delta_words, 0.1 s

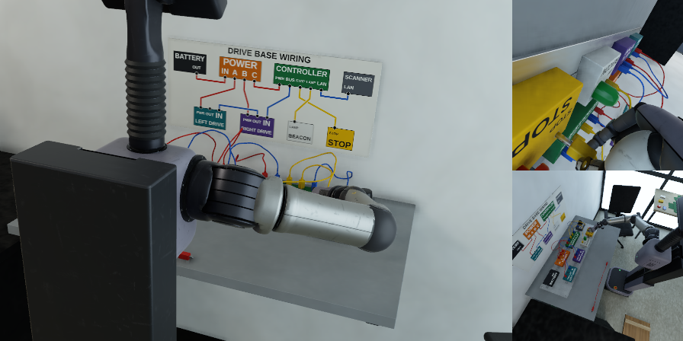R 230 653 1385, 31 42 85, -94 3 33, 3, tips 12 28 104, 13 49 105, 6 38 53, -8 36 47. Base. Camera 735, 2 38 92, 100 -5 0

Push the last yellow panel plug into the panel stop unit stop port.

R down 2 tipaway 0 close 3t503524490i505476489m500500500r500500500 B500500500
